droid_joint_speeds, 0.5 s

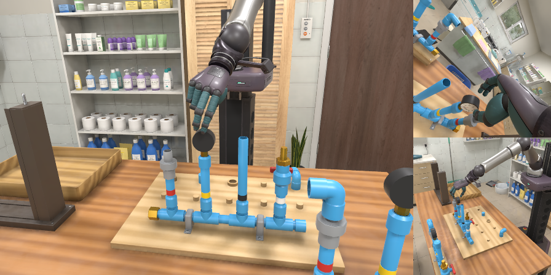R joints -35 56 -30 67 -11 17 23, 772 163 1039, 23 -28 -93, 97 15 20, 40, tips 14 19 124, 24 74 126, 6 74 125, -10 42 58, -22 41 52. Torso joints 755. Base. Camera 1358 402 1243, -87 -35 -35, -36 93 -3

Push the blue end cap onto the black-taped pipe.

[0.37, -0.40, 0.53, 0.69, -0.18, -0.48, -0.63, 0.46, 0.001, 0.002, 0.001, 0.000, 0.000, 0.000, 0.000, 0.000, 0.000, 0.000, 0.000, 0.009, 0.001, -0.001, 0.009, 0.000, 0.000, 0.000, 0.000]
